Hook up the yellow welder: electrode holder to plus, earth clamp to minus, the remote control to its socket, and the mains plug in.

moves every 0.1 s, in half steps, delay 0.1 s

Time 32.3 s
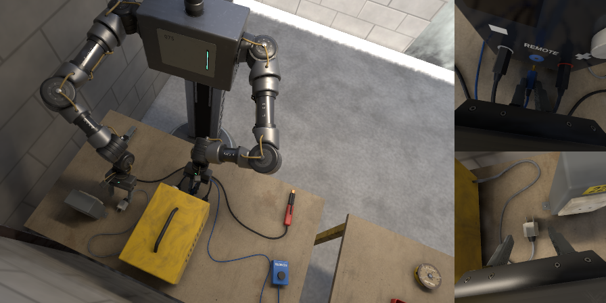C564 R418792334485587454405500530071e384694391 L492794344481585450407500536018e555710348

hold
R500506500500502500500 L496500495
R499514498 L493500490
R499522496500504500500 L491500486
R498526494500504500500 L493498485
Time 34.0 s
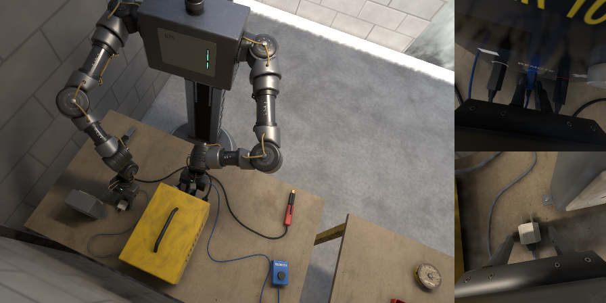C564 R417806331481587455407500538068e391706390 L489794337481586453407500537018e556709348

R499504496502500499460 L499498498
R497502497500500500460 L501498504
R500500500499500498490 L501498504
R499500502499500498490
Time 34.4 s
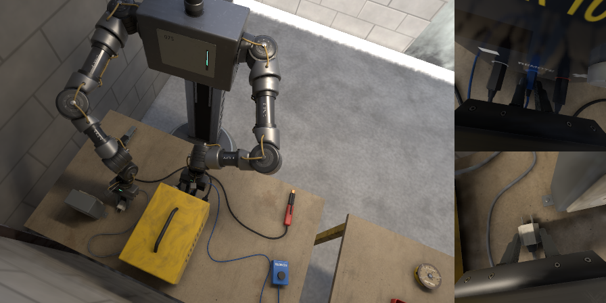C564 R417807330481587455407500538038e390706390 L489794337481585451407500536018e555710348

R501500502500500500490 L501498504
hold
hold
hold
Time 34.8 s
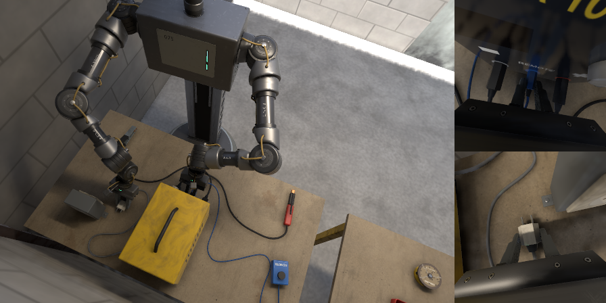C564 R417807330481587455407500538038e390706390 L489794337481585451407500536018e556710348

hold
R502486512 L501498502500500500520
R499468525
R493450540
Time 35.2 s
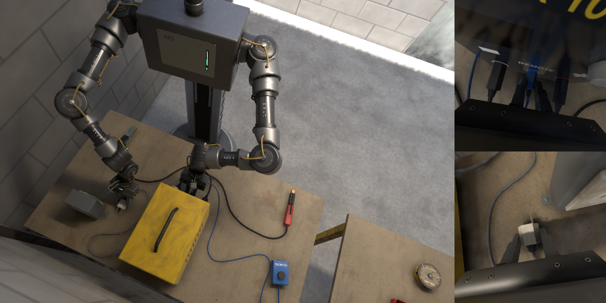C564 R417804332482587455407500538038e388704391 L489794337481585451407500536025e556710348

R480444552 L501496502
R455456558e437458526 L502486508
R430476557 L507472515
R420492552 L517452522e493458490
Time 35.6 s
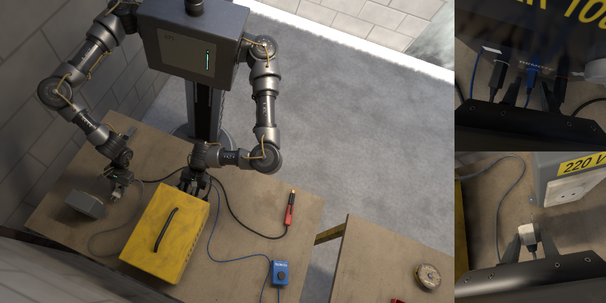C564 R409795344482587455407500538038e376696396 L490792339481585451407500536038e555708348

R424498540 L535440525500500500509e491424486
R436500524 L569448512e529412487
R450500509 L601466494499498498517e589440498
R469500495 L622482481e641474517
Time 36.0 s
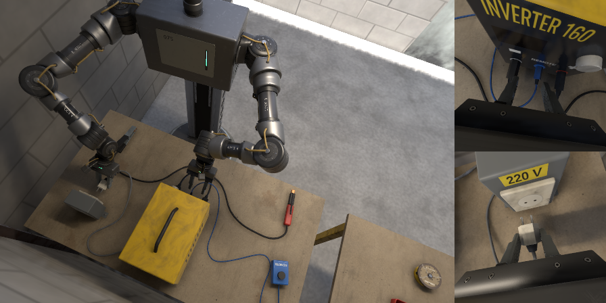C564 R395795349482587455407500538038e364694404 L502781341481585450407500536055e563694346

R485498486 L626492476500500500509e667494541
L626496474e679500558
R499498496 L623492471500500500508e672498577
L620492474e655494588
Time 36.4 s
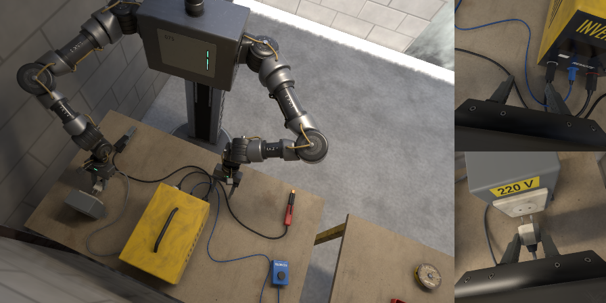C564 R393795347482587455407500538038e364694405 L528780336481585451406500535072e598693357

L618492474500500500507
L611494474
L604496476500502500504
L586496480
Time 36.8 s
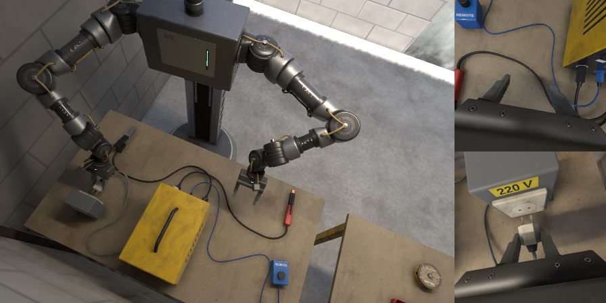C564 R393795347482587455407500538038e364694405 L552779331481585451407500536083e621691376

L569496485
L549496489
L533498492
L515498495
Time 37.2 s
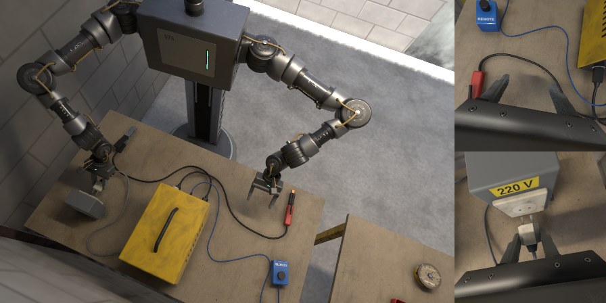C564 R393795348482587455407500538038e364694405 L563778329481585451407500536083e629690385

L506500498498500501503
R500498500
L501500502500500500500
hold
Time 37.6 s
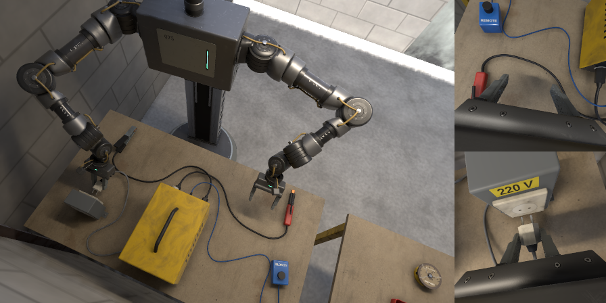C564 R393795347482587455407500538038e364694405 L564778328481585450407500536086e629690386

hold
hold
R498500494
R495500491
R495500489
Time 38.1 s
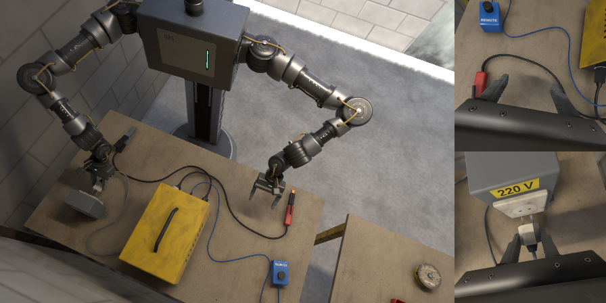C564 R392795346482587455407500538038e364694405 L564778328481585450407500536086e629690386

R494500487
R496500487
R493500485
R493498483
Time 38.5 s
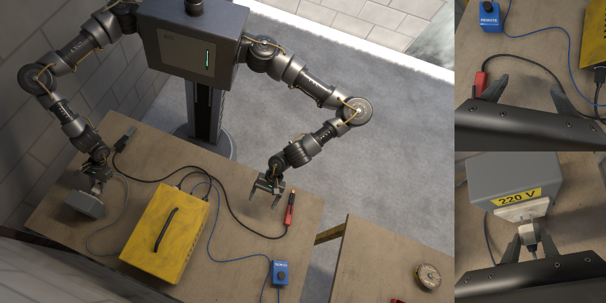C564 R391795344482587455407500538038e364694404 L564778328481585450407500536086e629690386

R492498480
R489498472
R484500461
R481500458
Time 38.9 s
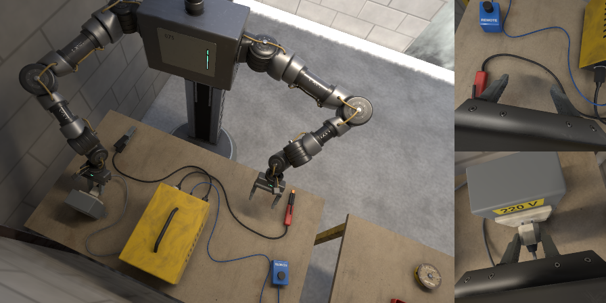C564 R390795341482588456407500537038e366695403 L564778329481584450407500536086e629690386

R480500456
R480500456
R484500461
R490500476
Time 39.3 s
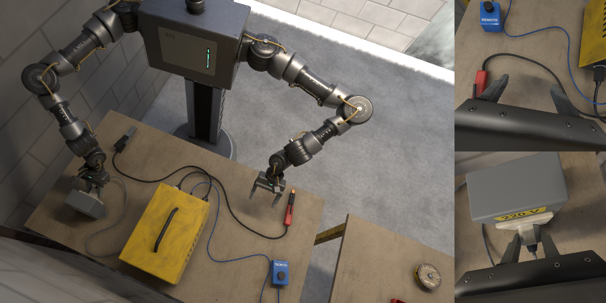C564 R389795340482589457407499537038e367695403 L564777329481584450407500536086e629690386

R496500489
R499500498
R501498504494500502500
R503498503
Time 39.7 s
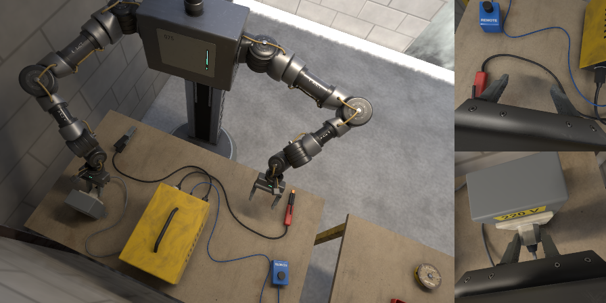C564 R390795340482588456407499538038e365695403 L564778328481585450407500536086e629690386

hold
hold
R503498503
hold
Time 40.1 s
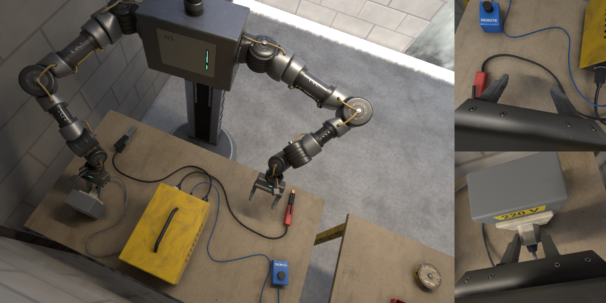C564 R390795340481588456407499538038e365695403 L564778328481585450407500536086e629690386

R503500503498500501520
R501500502
hold
hold
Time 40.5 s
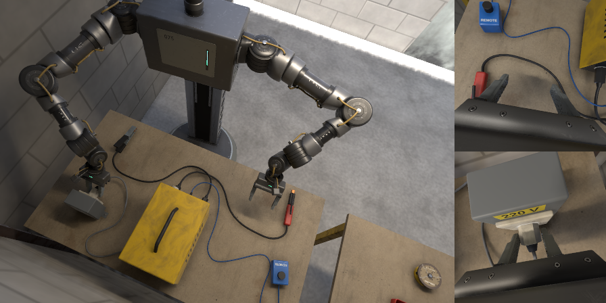C564 R390795340481587455407499538058e365695403 L564778328481585450407500536086e629690386

R501492504e499488498
R503480510
R508460519
R511442530
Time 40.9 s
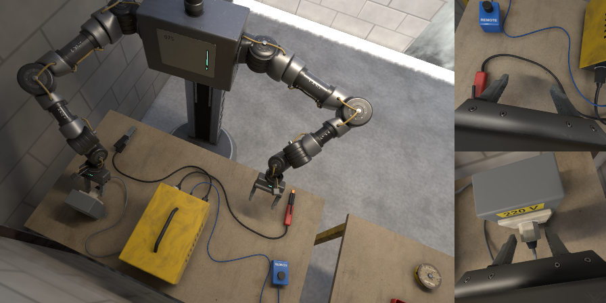C564 R390791342481587455407500538058e364691404 L564778328481585450407500536086e629690386

R517430543500500500512
R522426552
R522434552500500500522
R521446548e499454502
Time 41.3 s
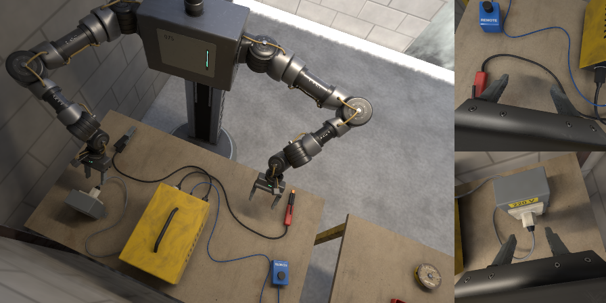C564 R394777352481587454407500538074e361682407 L564778328481585450407500536086e629690386

R517460541502500499511 Le499492496
R511472530
R508482519
hold
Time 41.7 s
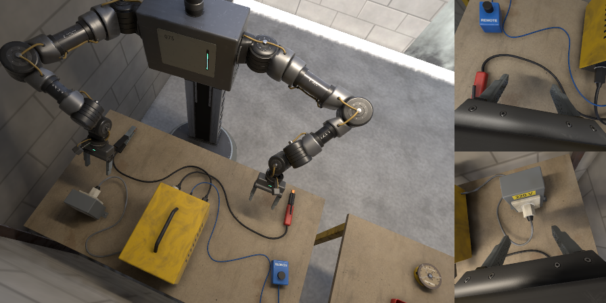C564 R397770358482587455407500538085e361676407 L564778328481585450407500536086e629689386

R501498502
hold
hold
hold
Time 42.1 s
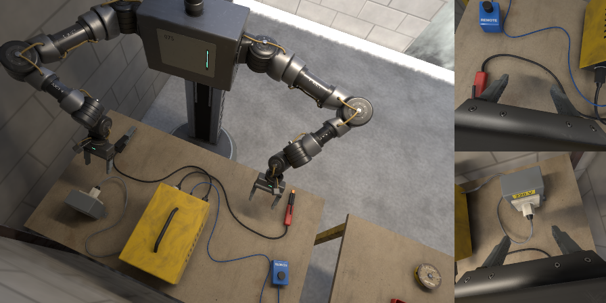C564 R397770358482587455407500538085e361675407 L564778328481585450407500536086e629689386

hold
hold
hold
hold
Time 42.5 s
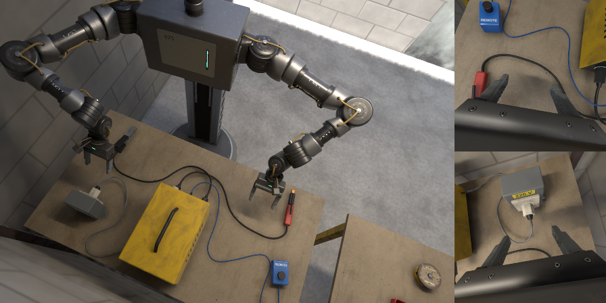C564 R397770358482587455407500538085e361675407 L564778328481585450407500536086e629689386

done
